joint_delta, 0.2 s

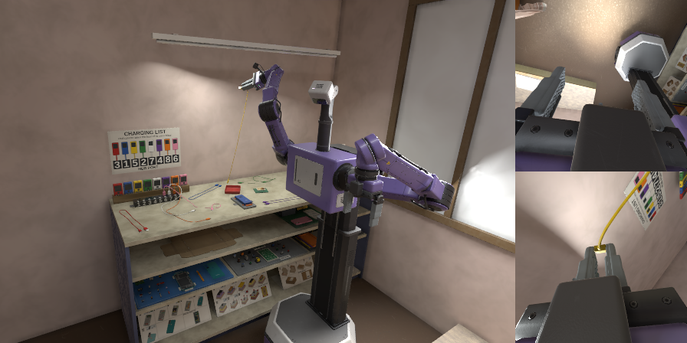R joints 143 -13 -137 99 -132 105 -140, 155 -588 683, 51 -77 -39, 41 62 -67, 15. L joints 71 105 143 116 37 164 124, 309 463 349, 0 0 -100, 0 -100 0, 94. Torso joints 754. Base. Camera 1037 1035 753, -50 -81 -30, -86 51 4

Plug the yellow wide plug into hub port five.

R503500500499498501498485 L505503497502503499500500 B552500499
